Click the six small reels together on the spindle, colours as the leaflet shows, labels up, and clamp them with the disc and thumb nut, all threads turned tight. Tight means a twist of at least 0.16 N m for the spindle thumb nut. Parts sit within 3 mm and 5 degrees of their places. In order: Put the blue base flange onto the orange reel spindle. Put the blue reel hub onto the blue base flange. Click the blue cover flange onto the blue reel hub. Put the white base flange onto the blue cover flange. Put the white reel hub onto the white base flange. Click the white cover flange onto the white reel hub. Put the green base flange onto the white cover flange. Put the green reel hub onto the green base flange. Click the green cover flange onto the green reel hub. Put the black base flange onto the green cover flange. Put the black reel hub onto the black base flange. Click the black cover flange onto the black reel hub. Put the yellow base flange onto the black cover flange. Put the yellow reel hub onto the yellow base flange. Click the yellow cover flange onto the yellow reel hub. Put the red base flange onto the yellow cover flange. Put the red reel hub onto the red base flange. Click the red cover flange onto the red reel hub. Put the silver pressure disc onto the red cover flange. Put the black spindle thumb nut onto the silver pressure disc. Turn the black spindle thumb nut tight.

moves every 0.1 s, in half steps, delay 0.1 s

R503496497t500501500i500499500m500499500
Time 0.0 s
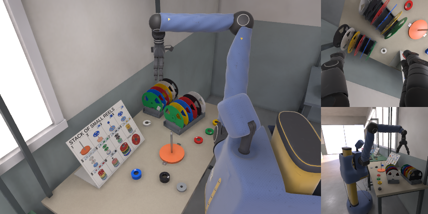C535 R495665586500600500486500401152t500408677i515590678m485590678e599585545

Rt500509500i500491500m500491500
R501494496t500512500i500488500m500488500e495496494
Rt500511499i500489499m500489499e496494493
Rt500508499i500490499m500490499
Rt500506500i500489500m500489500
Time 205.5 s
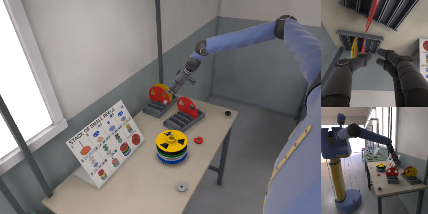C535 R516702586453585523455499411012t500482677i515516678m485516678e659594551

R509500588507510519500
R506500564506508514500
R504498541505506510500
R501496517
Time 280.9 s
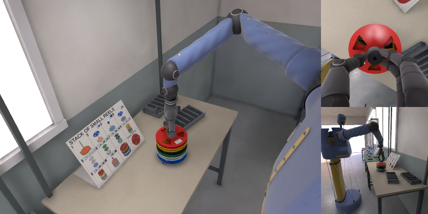C535 R507709494499600500505500600028t500473676i515522677m485525678e594581543

R505498497498602499500
R505498497500604500500e505522504
R505498497501602498500
R503498497501602498500
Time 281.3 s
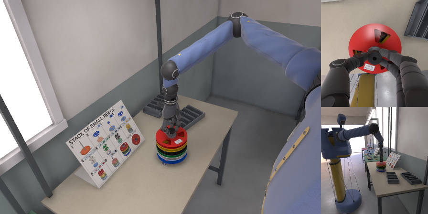C535 R507709494500600500564501577028t500473676i515522677m485525678e595585544

R503498497500602500500e507520504
R505498497500602500500
R503498497498602499500
R503498497498602499500e504518501
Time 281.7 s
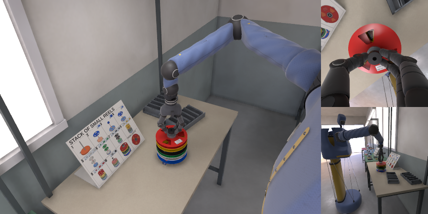C535 R507709495500600500600500505028t500473676i515522677m485525678e596589545

R503498497501602498500
R501498496501602498500
R501498498500602500500
R501498498500600500500e507516504
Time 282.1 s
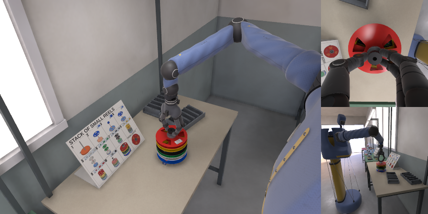C535 R507710495500600500577500436028t500473676i515522677m485525678e597593546

R501498498500600500500
R501498498500600500500
R501498498500598500500e506518502
R500498500500598500500
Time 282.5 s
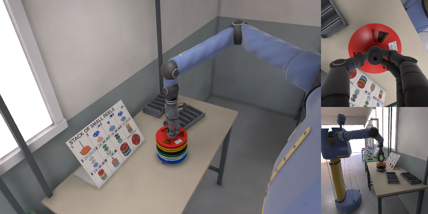C535 R508710495500600500523500403028t500474676i515523677m485526678e598596546

R500498500500596500500
R500498500500596500500
R500498500501596498500e501508502
R500498500501594498500e499480502
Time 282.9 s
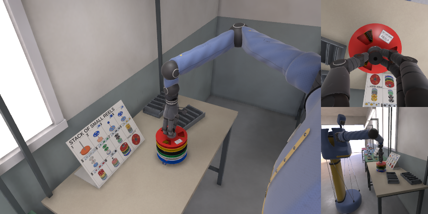C535 R508710494500600500447500415028t500474676i515523677m485526678e598600546

R500498500500594500500e500474500
R502498501500594500500
R501498502500596500500
R501498502501596498500t500511497i500492498m500486496e505514504
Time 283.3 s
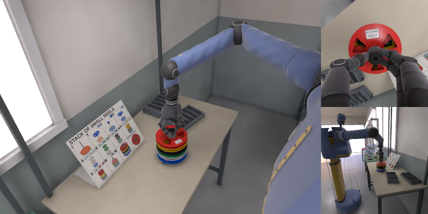C535 R508710494500600500405500468028t500474676i515524677m485526678e598597546

R501498502501596498500t500508498i500494499m500490497
R501498502501598498500t500502499i500498499m500497499
R503498503501592498500t500499500i500501500m500501500e505512504
R503498503500562500500t500498500i500503500m500503500
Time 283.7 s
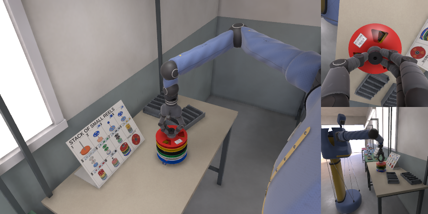C535 R508710493500600500404500529029t500473676i515523677m485526678e598600546

R504498501502524501500t500497500i500503500m500503500
Ri500503500m500504500
hold
R501496496500496500500m500501500
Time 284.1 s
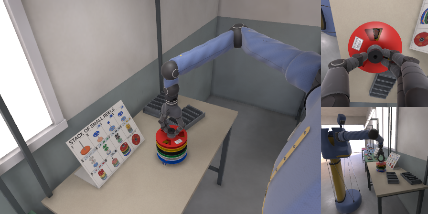C535 R508710494500600500416500554037t500470676i515528678m485530678e598600547

R501496498500464500500
R501496498500426500500
R501498498500406500500e500490500
R501498498500402500500t500499500i500501500
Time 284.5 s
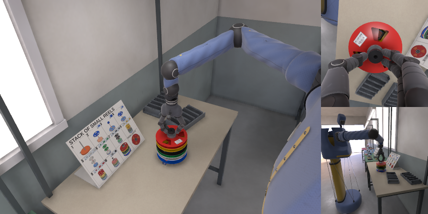C535 R508710494500600500402500521038t500470676i515529678m485531678e598600547

R499496498502402501500e498488499
R501496498502402501500
R501496498500402500500e500486500
R501498498500404500500t500499500
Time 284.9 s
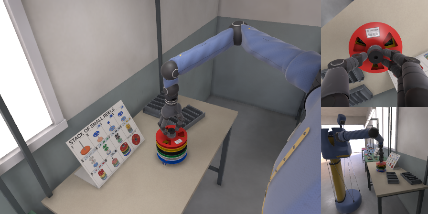C535 R508710495500600500412500452039t500469676i515530678m485531678e598597546

R499496498500404500500
R499498498500402500500e498488499
R499496498501402502500
R499496498501402502500
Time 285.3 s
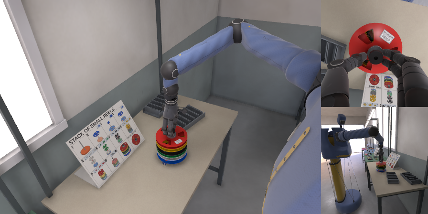C535 R508710495500600500466500406040t500468676i515530678m485531678e597594546

R499498496500402500500e500486500
R499496496500402500500
R499496496502404501500
R499496496502402501500e500486500
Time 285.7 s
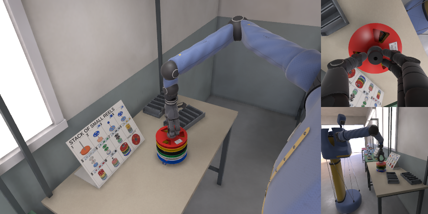C535 R507710495500600500536500407040t500468676i515530678m485531678e596590545

R499498496500402500500
R499496496500402500500e500484500
R501498496500402500500
R501498496499404502500e501484498
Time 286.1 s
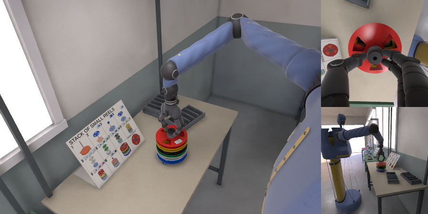C535 R507710495500600500589500454040t500468676i515530678m485531678e595587545

R499498496499404502500
R501496496502402501500
R502496494502402501500
R502496494500402500500e497484497
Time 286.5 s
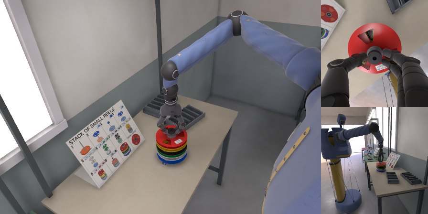C535 R507710494500600500597500523040t500468676i515530678m485531678e594583544

R501496496500402500500
R501496496499404502500e497480495
R503498497499404502500
R501496498499402502500t500505500i500496500m500494500
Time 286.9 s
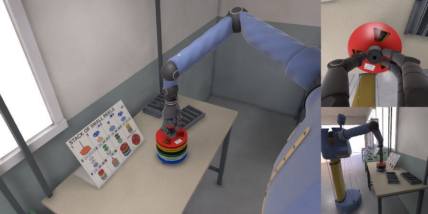C535 R507710494500600500558500581040t500468676i515530678m485531678e593579543

R501498496500402500500
R501498496502410501500t500501500i500496500m500494500e492482493
R503496497502442501500t500498500i500496500m500495500
Rt500503499i500499500m500498499
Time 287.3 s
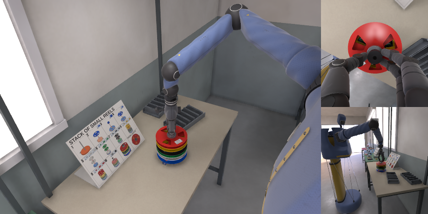C535 R508710494500600500495500600033t500471677i515527678m485525678e592575541

R501498496t500509498i500495499m500495498
Rt500514496i500491497m500492497
Rt500513496i500490497m500491497
R501498498500500500500t500509497i500493498m500493498
R501496498500522500500
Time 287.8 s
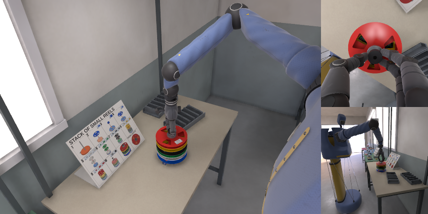C535 R508710494500600500492500600028t500474676i515526678m485523678e591574541

R499496498500560500500
R499498498500586500500
R499496498500596500500t500511497i500492498m500492498e505522506
R498496499500598500500t500513496i500490497m500491497
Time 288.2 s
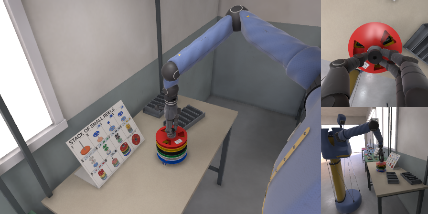C535 R507710494500600500536500593028t500473676i515526678m485523678e592577542

R498498499500598500500
R500498500500598500500e508524507
R500496500500598500500m500491497
R500496500501598498500
